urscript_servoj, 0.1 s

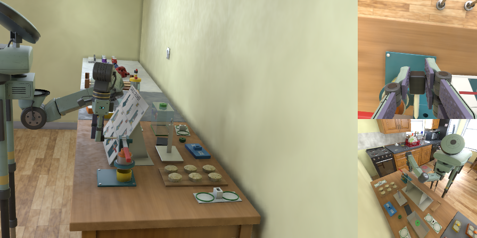R joints 2 110 65 98 62 108 69, 466 -373 170, -6 -1 -100, -2 100 -1, 21. Torso joints 604. Base. Camera 305 -1812 669, 30 91 -27, 95 -29 9
servoj([0.0351, 1.9216, 1.1425, 1.7092, 1.0839, 1.8841, 1.2053])
rq_move(211)
set_torso([0.604])
set_base([0.000, 0.000, 0.0000])

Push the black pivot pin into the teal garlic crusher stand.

servoj([-0.0210, 1.9023, 1.1489, 1.7758, 1.0698, 1.8737, 1.2898])
rq_move(255)
